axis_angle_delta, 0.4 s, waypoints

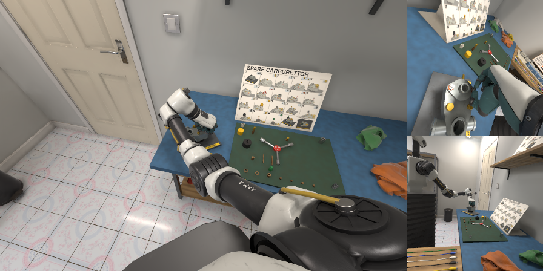R 540 -283 99, 1 1 -100, -39 -92 -1, 0, tips 17 36 105, 19 56 107, 6 43 68, -10 40 61, -21 39 56. Base. Head -26 49. Camera 68 -36 694, 58 -28 -76, -43 -90 0

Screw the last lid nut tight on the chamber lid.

position: 0.1 0.0 -0.1; rotation: 0.04 0.15 -0.99 2.8; gripper: 0.3; thumb: 0.0 -0.3 0.0; index: -0.1 0.3 -0.1; middle: 0.0 0.0 0.1; ring: 0.0 0.0 0.0; little: 0.0 0.0 0.1
base: 0.0 0.0 0.0
head: 0.1 0.0
